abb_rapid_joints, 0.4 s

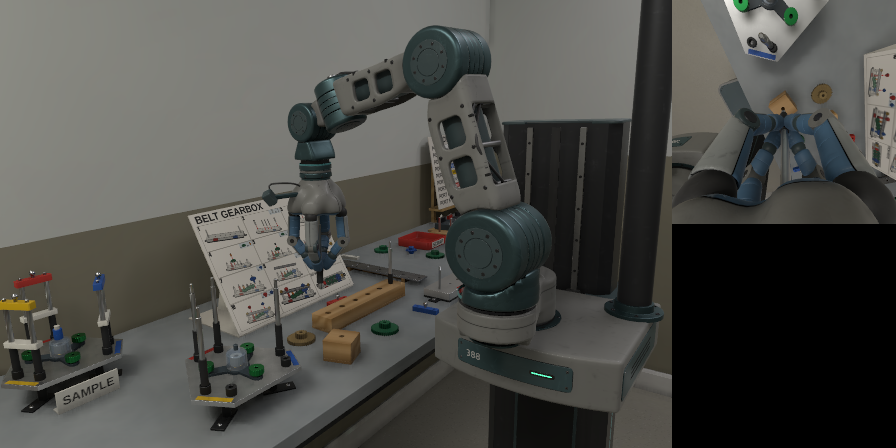R joints -14 107 11 102 0 67 59, 200 -323 210, 0 0 -100, -88 -47 0, 6, tips 0 -12 157, 12 0 157, 0 13 157, -12 0 157. Torso joints 587. Base. Camera 901 335 492, -74 -64 -22, -65 76 -4
MoveAbsJ [-14.1,107.4,11.0,101.8,-0.1,67.0,58.6], vmax, fine, tool0;
g_MoveTo 5.5;
Set_thumb [0.0,-12.0,156.6];
Set_index [12.5,0.0,156.7];
Set_middle [0.0,12.5,157.3];
Set_ring [-12.2,0.0,156.9];
Set_torso [587.1];
Set_base [0.0,0.0,0.0];

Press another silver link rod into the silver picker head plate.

MoveAbsJ [-20.4,98.0,9.2,101.5,-0.5,69.2,57.0], vmax, fine, tool0;
g_MoveTo 0.0;
Set_thumb [0.0,16.8,136.2];
Set_index [-27.7,0.0,122.3];
Set_middle [0.0,-29.7,121.7];
Set_ring [28.0,0.0,122.6];
Set_base [0.2,0.0,0.0];
